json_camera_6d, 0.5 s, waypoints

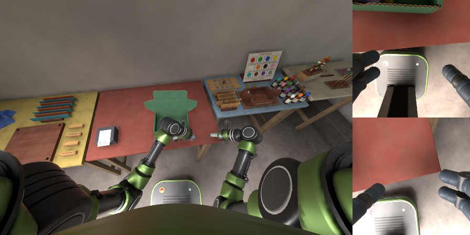R 268 112 806, -3 14 99, 100 2 3, 66, tips 0 -41 140, 12 42 141, -12 41 141. L 46 133 790, 2 41 91, 100 2 -3, 79, tips 0 49 144, 12 -47 145, -12 -48 145. Base. Camera 881, 0 -52 -85
{"right": {"position": [0.268, 0.112, 0.806], "rotation": [0.019, -0.990, 0.143, 0.999, 0.023, 0.028], "gripper": 0.066, "thumb": [0.000, -0.041, 0.140], "index": [0.012, 0.042, 0.141], "middle": [-0.012, 0.041, 0.141]}, "left": {"position": [0.046, 0.133, 0.790], "rotation": [0.031, -0.910, 0.413, 0.999, 0.019, -0.032], "gripper": 0.079, "thumb": [0.000, 0.049, 0.144], "index": [0.012, -0.047, 0.145], "middle": [-0.012, -0.048, 0.145]}, "base": [0.000, 0.000, 0.000]}

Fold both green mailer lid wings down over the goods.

{"right": {"position": [0.171, -0.070, 0.800], "rotation": [-0.213, -0.966, -0.149, 0.901, -0.253, 0.352], "gripper": 0.093, "thumb": [0.000, -0.055, 0.146], "index": [0.012, 0.055, 0.147], "middle": [-0.012, 0.054, 0.147]}, "left": {"position": [-0.082, -0.038, 0.770], "rotation": [0.165, -0.983, 0.080, 0.960, 0.142, -0.242], "gripper": 0.092, "thumb": [0.000, 0.055, 0.146], "index": [0.012, -0.054, 0.147], "middle": [-0.012, -0.054, 0.147]}, "base": [0.000, 0.000, 0.000]}
